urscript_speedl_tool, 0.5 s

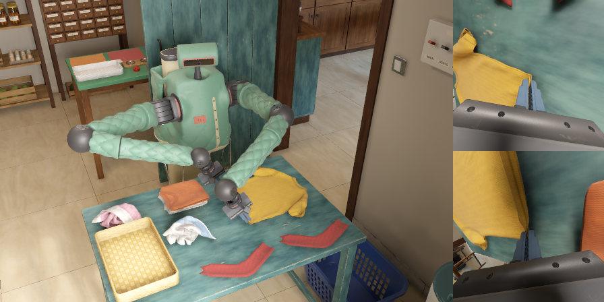R -37 1257 1674, 41 89 20, -80 46 -38, 4. L 76 1256 1442, 42 89 20, -80 46 -38, 4. Base. Camera 1282, 0 54 84, 100 1 0

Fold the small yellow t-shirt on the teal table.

speedl(in_tool([0.000, 0.000, -0.005, 0.01, 0.00, 0.00]), a=5) # right
rq_move(222) # right
speedl(in_tool([-0.001, -0.001, -0.006, 0.01, -0.01, 0.01]), a=5) # left
rq_move(218) # left
set_base([0.000, 0.000, 0.000])
